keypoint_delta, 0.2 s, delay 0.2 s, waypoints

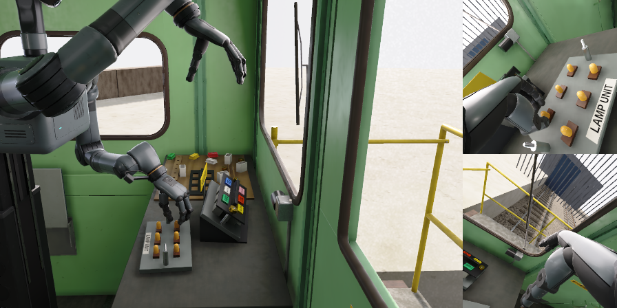R -37 120 947, 0 100 0, 100 0 -6, 96, tips 17 -13 122, 29 106 123, 6 107 125, -18 107 121. L -168 580 1114, 7 100 1, -92 6 39, 23, tips 17 -27 124, 25 -66 124, 6 -66 125, -13 -40 65. Base. Camera 639, 0 31 95, 100 -1 0

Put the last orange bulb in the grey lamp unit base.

R500500500 L501460500498500500498500500t500500500i500499500m500500500r500500501 B500500500
